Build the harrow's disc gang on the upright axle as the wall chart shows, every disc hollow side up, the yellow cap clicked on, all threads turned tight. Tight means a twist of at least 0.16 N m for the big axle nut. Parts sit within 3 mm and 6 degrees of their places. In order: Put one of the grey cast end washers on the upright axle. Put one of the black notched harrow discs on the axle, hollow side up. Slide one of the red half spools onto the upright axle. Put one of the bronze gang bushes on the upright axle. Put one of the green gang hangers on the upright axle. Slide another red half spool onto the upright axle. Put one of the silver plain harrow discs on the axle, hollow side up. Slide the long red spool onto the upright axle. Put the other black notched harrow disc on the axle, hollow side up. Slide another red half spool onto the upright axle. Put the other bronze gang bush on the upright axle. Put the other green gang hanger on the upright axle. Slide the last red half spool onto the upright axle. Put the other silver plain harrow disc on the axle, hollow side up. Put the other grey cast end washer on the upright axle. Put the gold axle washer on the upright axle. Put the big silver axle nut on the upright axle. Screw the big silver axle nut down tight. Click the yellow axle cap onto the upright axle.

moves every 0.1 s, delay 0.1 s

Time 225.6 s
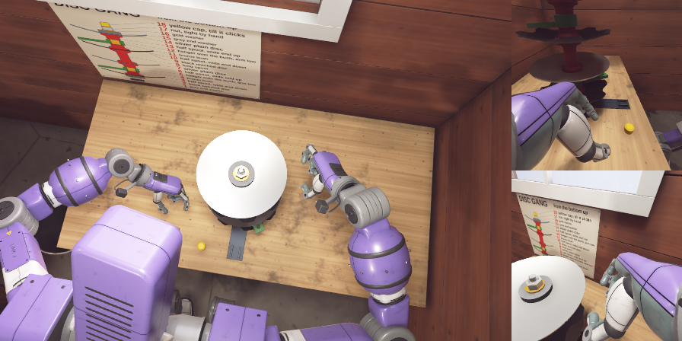C575 R531740311454589502498497600031t516515607i516579607m506544575r490540566e572730220 L445806300513583446402502480028t514483624i515424625m506456575r490460566e355751284

L523527480498489501500
L517520486499492500500
L511514490499494500500
L506507495
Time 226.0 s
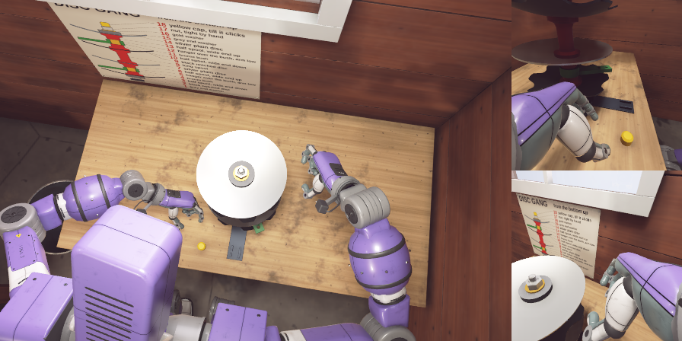C575 R531740311454589502498497600031t516515607i516579607m506544575r490540566e572730220 L454817292520582446406500466028t514483624i515424625m506456575r490460566e357757281

hold
L500500500
hold
L500501499
L502504493
L505508484t501497500i500503500
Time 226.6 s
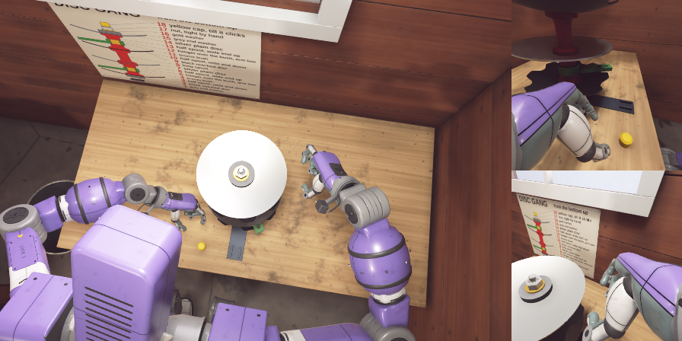C575 R531740311454589502498497600031t516515607i516579607m506544575r490540566e572730220 L455818291520582446407500464028t514483624i515424625m506456575r490460566e358758280

L509512476t501496500i501504500
L510515473t502484498i502515497m500500498r500500498
L508519476501500500500t500497501i500503500m500500499r500500501e504508496
L506520483t500492499i500508499m500500499r500500499
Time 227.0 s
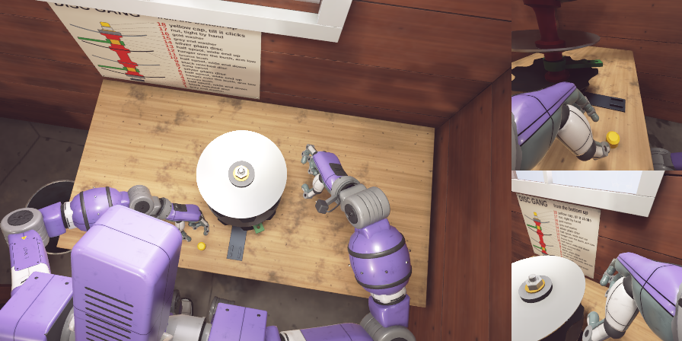C575 R531740311454589502498497600031t516515607i516579607m506544575r490540566e572730220 L458823282520582446407500464020t515478624i516429625m506456574r490460566e359762278

L504519490t499504501i499496501m500500501r500500501
L502515494t499498500i499502500
L501509498t499499501i499502501
Lt500496500i500503500
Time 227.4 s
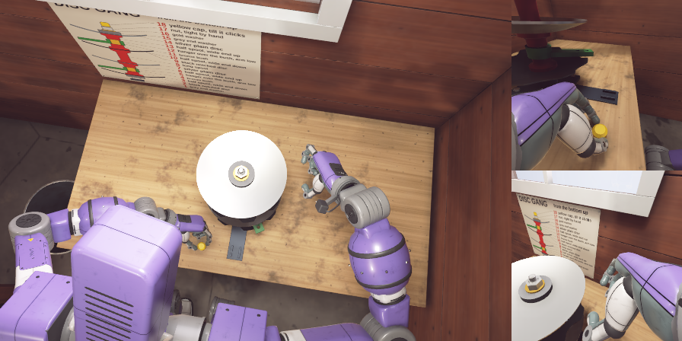C575 R531740311454589502498497600031t516515607i516579607m506544575r490540566e572730220 L460831277520582447407500464015t515474624i516432625m506457574r490460566e361765277

L500500500t500496500i500504500
Lt500495500i500505500
Lt501492498i501508498
Lt502479493i503521492m500500497r500500497
